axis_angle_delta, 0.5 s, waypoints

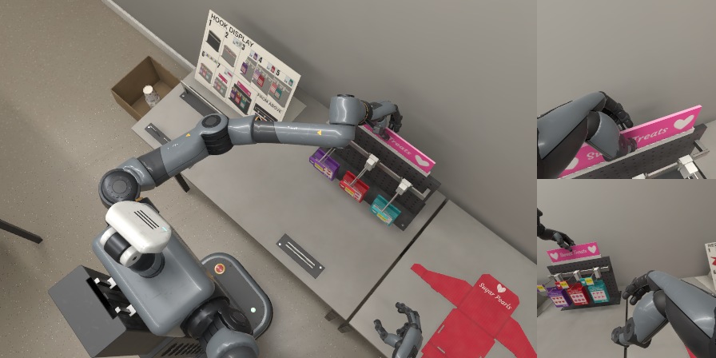R 420 -452 301, 17 72 -67, 98 -16 7, 53, tips 16 12 124, 27 82 125, 6 82 125, -13 40 66. L 764 -93 384, 8 -45 -89, -99 -17 -1, 19, tips 16 -29 124, 25 -64 125, 6 -64 124, -13 -41 61. Base. Camera 176 -340 1584, 19 29 -94, 76 -65 -5

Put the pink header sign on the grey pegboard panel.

right position: 0.0 0.0 0.0; gripper: 5.4; thumb: 0.0 0.0 0.0; index: 0.0 0.0 0.0; middle: 0.0 0.0 0.0; ring: 0.0 0.0 0.0
left position: -0.1 0.3 0.7; gripper: 2.2; thumb: 0.0 0.1 0.0; index: 0.0 -0.3 0.0; middle: 0.0 -0.3 0.0; ring: 0.0 0.1 0.7
base: 0.0 0.0 0.0
